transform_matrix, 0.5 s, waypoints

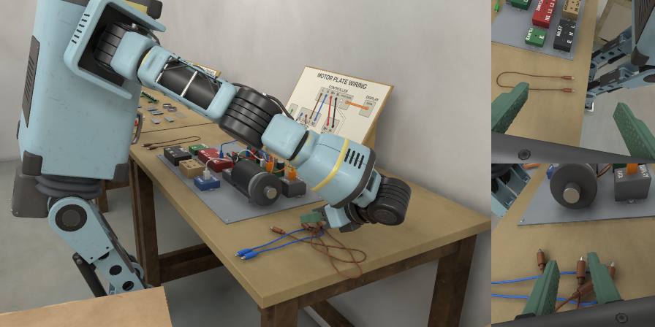R 364 -515 46, -24 85 -47, 97 26 -1, 33. L 212 380 251, 0 -70 -71, -100 -1 1, 99. Base. Camera -190 -1262 518, 43 83 -35, 89 -46 0
right matrix: -0.115 0.965 -0.235 0.364 0.459 0.262 0.849 -0.515 0.881 -0.010 -0.473 0.046; gripper: 0.033
left matrix: 0.012 -1.000 0.001 0.212 -0.712 -0.009 -0.702 0.380 0.702 0.007 -0.712 0.251; gripper: 0.099
base: 0.000 0.000 0.000

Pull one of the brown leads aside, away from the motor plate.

right matrix: -0.101 0.972 -0.214 0.362 0.478 0.236 0.846 -0.510 0.873 -0.017 -0.488 0.031
